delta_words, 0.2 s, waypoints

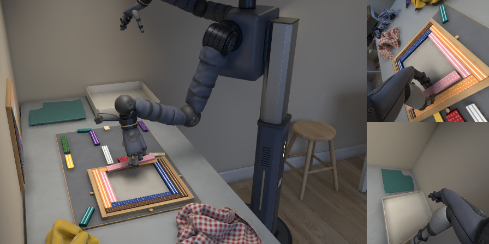R -243 374 1953, 0 100 0, -88 0 47, 96, tips 15 -12 123, 21 106 124, 4 106 125, -13 107 122, -28 104 102. L -186 744 1314, -5 92 38, -37 -37 85, 21, tips 15 -28 125, 23 -64 126, 6 -64 126, -10 -41 63, -22 -40 57. Base. Camera 804, 1 40 91, 100 -1 0

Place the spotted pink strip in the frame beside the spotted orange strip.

R right 0 L down 4 tipaway 0 close 15t500497499i500502500m500502499r500500500l500500500 B500500500
